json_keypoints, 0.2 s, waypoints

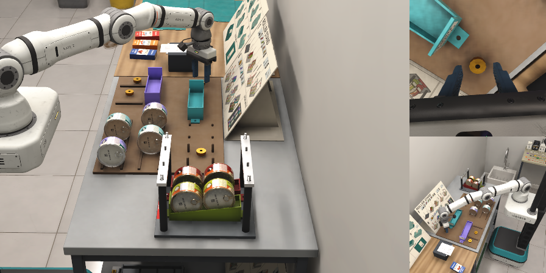R 607 536 46, 0 0 -100, -70 71 0, 50. Base. Camera 616 -1439 1044, 0 84 -54, 100 0 1
{"arm": {"points": [607.1, 536.2, 166.3, 631.8, 511.4, 46.2, 582.4, 561.4, 46.3]}, "base": [0.0, 0.0, 0.000]}

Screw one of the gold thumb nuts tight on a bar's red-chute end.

{"arm": {"points": [607.7, 536.6, 144.9, 632.5, 511.8, 24.8, 583.0, 561.9, 24.9]}, "base": [-0.2, 0.0, 0.001]}
